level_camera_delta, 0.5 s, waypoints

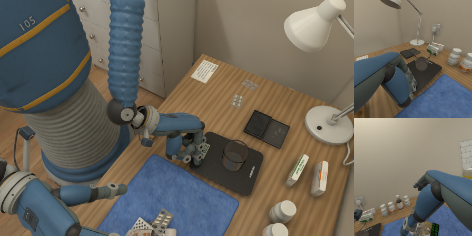R -121 579 122, 81 57 12, 39 -37 -84, 154, tips 26 -17 196, 37 167 199, 7 168 200, -22 168 194. L 49 770 354, 29 88 -37, -80 1 -60, 0, tips 37 -69 129, 32 -75 198, 10 -70 120, -18 -64 107. Camera 809, -2 83 56, 100 2 0

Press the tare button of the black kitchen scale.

R500500500 L499485499500500501500t500498500i499496501m500500500r500500500
